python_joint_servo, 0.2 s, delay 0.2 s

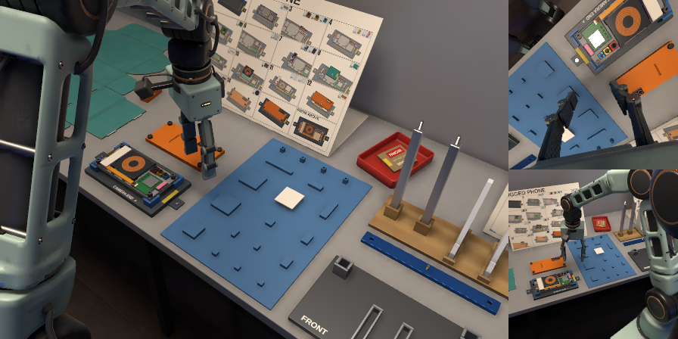R joints 8 23 15 104 -6 53 49, 499 37 81, 1 1 -100, 63 78 1, 69. Torso joints 346. Base. Camera -87 -291 671, 68 25 -68, 36 -93 1
arm.servo_j([0.140, 0.394, 0.262, 1.823, -0.113, 0.932, 0.853])
arm.gripper.move(0.069)
torso.move(0.346)
base.move(0.000, 0.000, 0.000)

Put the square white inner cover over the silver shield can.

arm.servo_j([0.373, 0.422, 0.331, 1.790, -0.158, 0.947, 0.139])
